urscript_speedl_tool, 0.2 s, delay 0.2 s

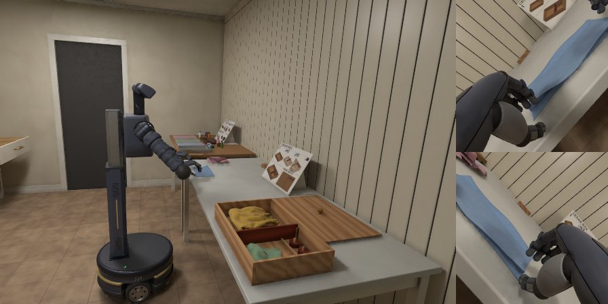R -212 573 1929, 55 82 16, 66 -55 51, 30, tips 15 24 124, 21 69 125, 4 69 125, -12 70 122, -28 71 110. L -310 574 2155, 45 88 13, -89 44 6, 31, tips 15 -24 124, 21 -69 125, 4 -70 125, -13 -70 122, -28 -72 109. Base. Camera 605, 1 21 98, 100 -4 0

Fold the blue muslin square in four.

speedl(in_tool([0.000, 0.000, 0.000, 0.00, 0.00, 0.00]), a=5) # right
rq_move(174) # right
set_thumb([0.000, 0.000, 0.000]) # right
set_index([0.000, 0.000, 0.000]) # right
set_middle([0.000, 0.000, 0.000]) # right
set_ring([0.000, 0.000, 0.000]) # right
set_little([0.000, 0.000, 0.000]) # right
speedl(in_tool([0.002, 0.003, 0.001, -0.03, 0.02, -0.01]), a=5) # left
rq_move(174) # left
set_thumb([0.000, 0.000, 0.000]) # left
set_index([0.000, 0.000, 0.000]) # left
set_middle([0.000, 0.000, 0.000]) # left
set_ring([0.000, 0.000, 0.000]) # left
set_little([0.000, 0.000, 0.000]) # left
set_base([0.000, 0.000, 0.00])
